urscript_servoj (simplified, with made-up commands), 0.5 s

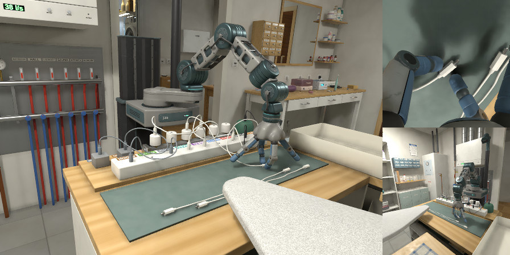R joints -49 42 47 89 0 44 31, 608 174 805, 0 0 -100, 91 -42 0, 20, tips 0 -19 158, 124 0 138, 0 20 158, -124 0 138. Torso joints 586. Base. Camera 1179 -541 1180, -80 53 -28, 54 84 4
servoj([-0.8494, 0.7368, 0.8271, 1.5502, 0.0023, 0.7667, 0.5445])
rq_move(223)
set_thumb([0.000, -0.019, 0.158])
set_index([0.124, 0.000, 0.138])
set_middle([0.000, 0.020, 0.158])
set_ring([-0.124, 0.000, 0.138])
set_torso([0.586])
set_base([0.000, 0.000, 0.0000])

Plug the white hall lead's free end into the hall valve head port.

servoj([-0.8488, 0.7364, 0.8327, 1.5499, 0.0016, 0.7591, 0.5449])
rq_move(241)
set_thumb([0.000, -0.014, 0.158])
set_middle([0.000, 0.015, 0.157])
set_base([0.000, 0.000, 0.0001])
